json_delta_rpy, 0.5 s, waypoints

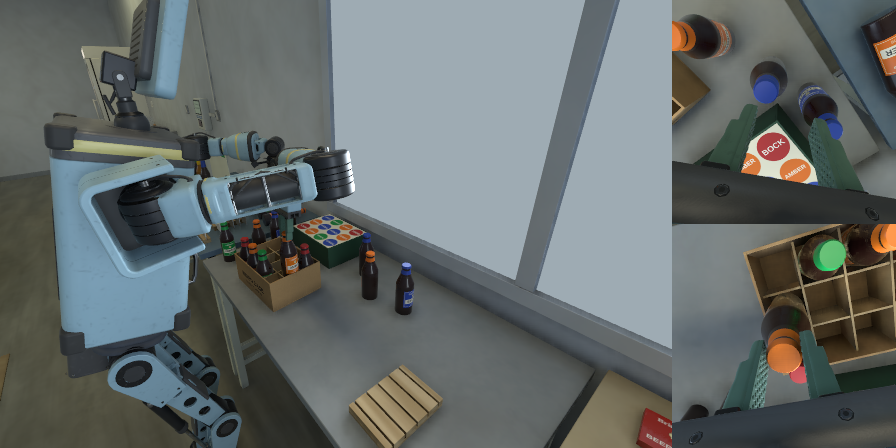R 375 -67 999, -9 0 -100, -1 100 0, 29. L 529 298 996, -5 7 -100, 76 65 1, 47. Base. Camera -25 -883 1444, 54 73 -42, 80 -60 -3

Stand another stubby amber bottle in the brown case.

{"right": {"position": {"x": -0.8, "y": -0.2, "z": -68.2}, "rotation": {"roll": 0.0, "pitch": 0.1, "yaw": 0.0}, "grip": 0.00}, "left": {"position": {"x": -0.1, "y": 0.0, "z": 0.0}}, "base": {"forward": -0.2, "left": 0.0, "turn_left": 0.0}}
